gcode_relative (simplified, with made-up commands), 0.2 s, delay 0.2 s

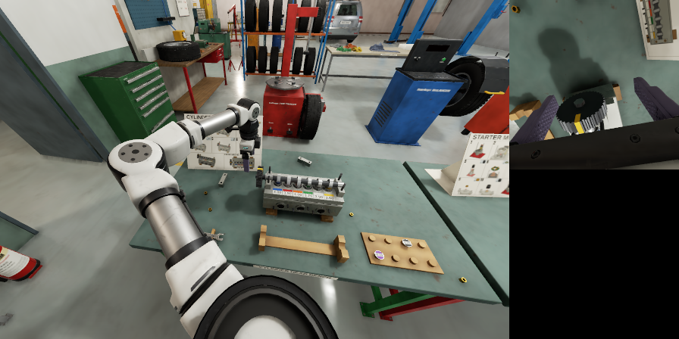R 791 111 1004, 1 0 -100, 100 -4 1, 102. Base. Camera 251 12 1477, 71 10 -69, 14 -99 0

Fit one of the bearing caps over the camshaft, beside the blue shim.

G91 G1 X7.9 Y33.4 Z-29.3 A0.5 B-0.3 C-0.8 S102.2
